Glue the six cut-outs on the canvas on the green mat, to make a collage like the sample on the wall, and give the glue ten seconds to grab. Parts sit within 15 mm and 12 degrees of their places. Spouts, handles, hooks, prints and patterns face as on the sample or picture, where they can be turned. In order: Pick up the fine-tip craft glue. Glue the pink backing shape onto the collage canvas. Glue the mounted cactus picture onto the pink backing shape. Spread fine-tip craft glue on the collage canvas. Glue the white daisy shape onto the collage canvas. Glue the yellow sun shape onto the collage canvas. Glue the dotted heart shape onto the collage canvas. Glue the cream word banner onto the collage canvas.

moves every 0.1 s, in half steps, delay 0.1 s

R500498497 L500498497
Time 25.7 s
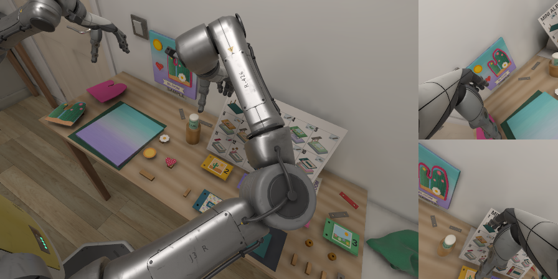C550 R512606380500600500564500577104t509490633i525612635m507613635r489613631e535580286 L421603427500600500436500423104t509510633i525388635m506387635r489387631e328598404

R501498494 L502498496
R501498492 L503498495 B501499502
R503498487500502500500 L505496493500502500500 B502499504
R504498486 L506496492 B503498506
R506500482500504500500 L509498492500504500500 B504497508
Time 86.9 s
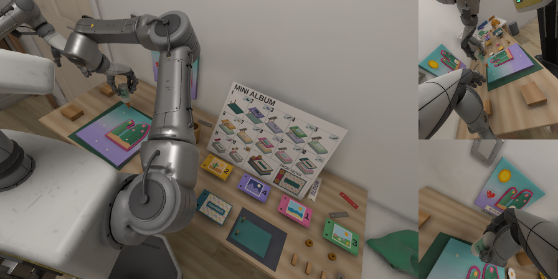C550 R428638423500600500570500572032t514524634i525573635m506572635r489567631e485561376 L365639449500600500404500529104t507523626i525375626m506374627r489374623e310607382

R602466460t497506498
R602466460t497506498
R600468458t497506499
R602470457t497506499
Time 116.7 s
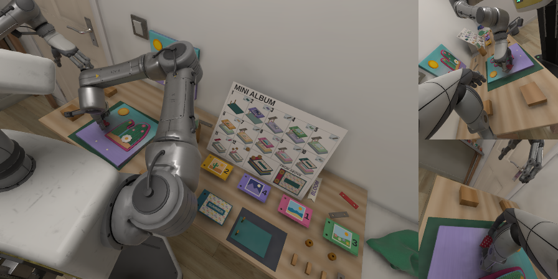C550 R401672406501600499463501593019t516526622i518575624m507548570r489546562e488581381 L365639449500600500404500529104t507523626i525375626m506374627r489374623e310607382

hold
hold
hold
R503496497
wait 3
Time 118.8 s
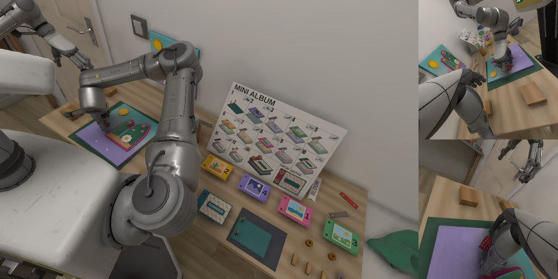C550 R401672406501600499463501593027t515521622i517580624m507547580r489544571e488580381 L365639449500600500404500529104t507523626i525375626m506374627r489374623e310607382

R505462496
R520454486500506500500
R538456476500514500500
R551464471500534500500
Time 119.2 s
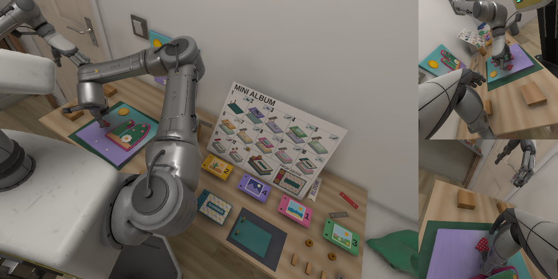C550 R403666405501600500464501593027t515521622i517580624m507547580r489544571e490576380 L365639449500600500404500529104t507523626i525375626m506374627r489374623e310607382

R559478464500556500500
R569488458500568500500
R578490453499572498500
R587492451499572498500
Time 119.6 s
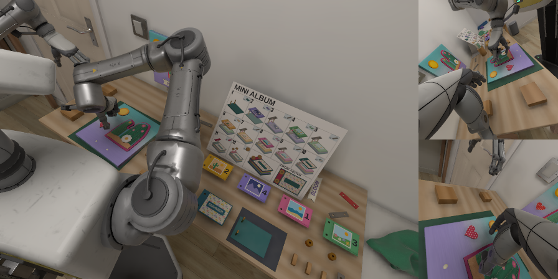C550 R415660398499600500499500600027t515521622i517580624m507547580r489544571e493570379 L365639449500600500404500529104t507523626i525375626m506374627r489374623e310607382

R588494450500572497500
R590494449499570496500
R589494447497570497500
R589494447497572497500e527504498
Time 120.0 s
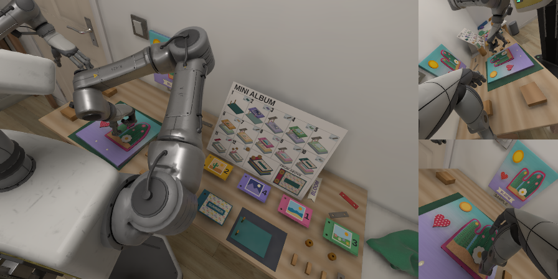C550 R433659388499600500548500587027t515521622i517580624m507547580r489544571e496570378 L365639449500600500404500529104t507523626i525375626m506374627r489374623e310607382

R590494449499572498500e521480491
R588494450499572498500e527476488
R587494448497572497500e534472487
R590494449497572497500e545482486
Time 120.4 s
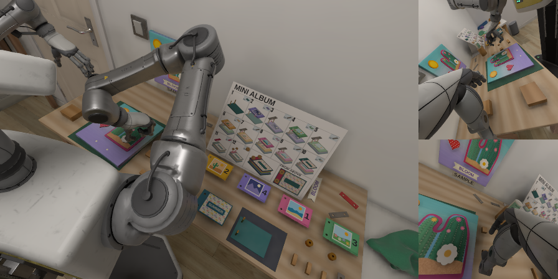C550 R452658378499600500585501552027t515521622i517580624m507547580r489544571e503567377 L365639449500600500404500529104t507523626i525375626m506374627r489374623e310608382

R590492449499572498500e564496483
R590494449499572498500
R590494449497572500500
R590494449497572500500
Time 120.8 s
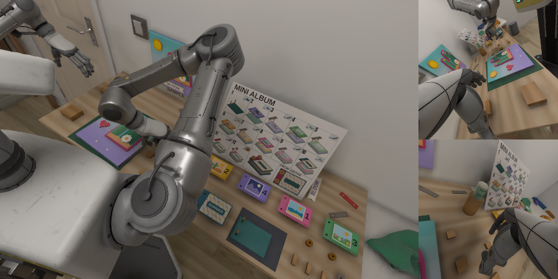C550 R470656368499600501600501502027t515521622i517580624m507547580r489544571e516565373 L365639449500600500404500529104t507523626i525375626m506374627r489374623e310607382

R590494449499572498500
R589494447499572498500
R587494448497572500500e604502429
R590494449497572500500
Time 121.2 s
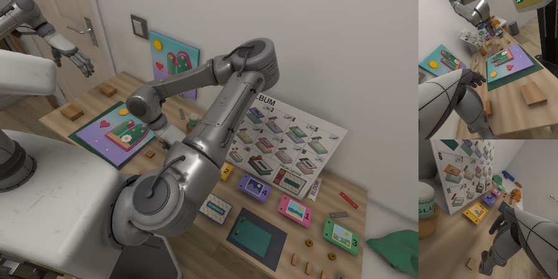C550 R489655358499600501588501452027t515521622i517580624m507547580r489544571e538566363 L365639449500600500404500529104t507523626i525375626m506374627r489374623e310607382

R590494449497570500500
R587494448499570498500
R587494448499570498500
R588494450500570500500
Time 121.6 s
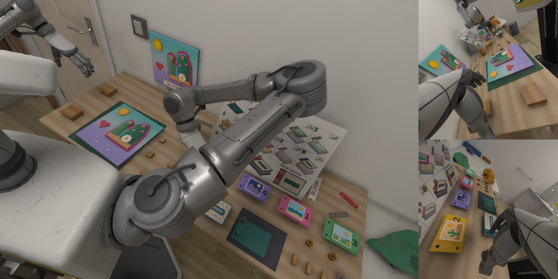C550 R508654347499600500552501415027t515521622i517580624m507547580r489544571e561566342 L365639449500600500404500529104t507523626i525375626m506374627r489374623e309608382

R588494450500570500500
R587496451499570498500
R589496454499568498500
R589498457499568498500
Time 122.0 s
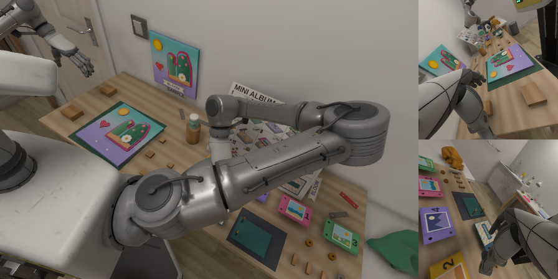C550 R526653337499600501502501400027t515521622i517580624m507547580r489544571e577568310 L365639449500600500404500529104t507523626i525375626m506374627r489374623e310608382

R590498458500568500500
R593498459500560500500
R598500458499552498500
R600502461499546498500
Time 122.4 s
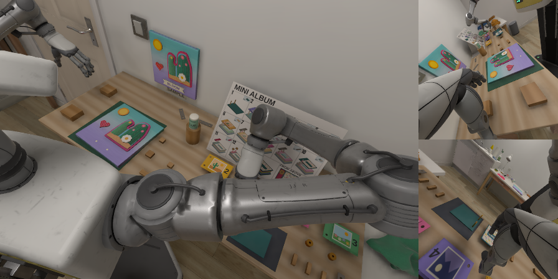C550 R546652329499600501455500411027t515521622i517580624m507547580r489544571e581569281 L365639449500600500404500529104t507523626i525375626m506374627r489374623e310608382

R600502464500546497500
R602504467500546497500
R602504467499544498500
R602506469499544498500
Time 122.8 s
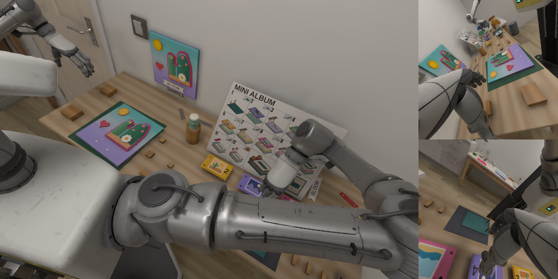C550 R571653320499600500424499435027t515521622i517580624m507547580r489544571e578570263 L365639449500600500404500529104t507523626i525375626m506374627r489374623e310608382

R602506469500546497500
R603506471500546497500
R603506474500546497500
R605508483500550497500
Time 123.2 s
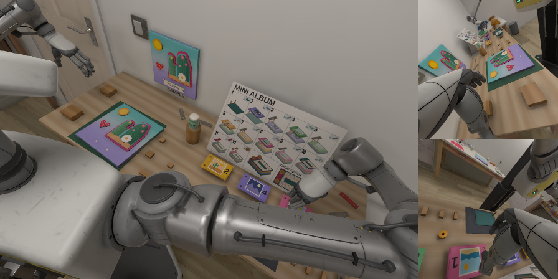C550 R593654313499600500406499465027t515521622i517580624m507547580r489544571e578570261 L366639449500600500404500529104t507523626i525375626m506374627r489374623e310608382

R603512492500554497500
R600516508500558497500
R594520523499560498500
R584524542500556497500
